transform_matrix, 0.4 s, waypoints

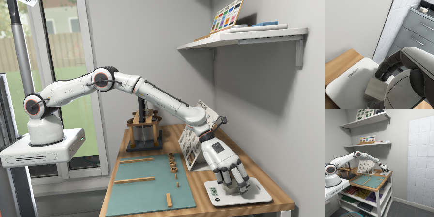R 871 -287 46, 27 8 -96, 27 -96 -1, 64, tips 21 24 177, 33 109 178, 9 111 178, -14 57 94, -30 55 84. Base. Camera 589 -1141 554, 3 98 -21, 100 -5 -8
matrix: 0.925 0.271 0.266 0.871 0.257 -0.963 0.083 -0.287 0.279 -0.009 -0.960 0.046; gripper: 0.064; thumb: 0.021 0.024 0.177; index: 0.033 0.109 0.178; middle: 0.009 0.111 0.178; ring: -0.014 0.057 0.094; little: -0.030 0.055 0.084
base: 0.000 0.000 0.000

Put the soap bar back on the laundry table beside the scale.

matrix: 0.924 0.270 0.272 0.871 0.258 -0.963 0.080 -0.287 0.283 -0.004 -0.959 0.086; thumb: 0.021 0.025 0.177; middle: 0.009 0.110 0.178; ring: -0.014 0.058 0.093; little: -0.030 0.056 0.084
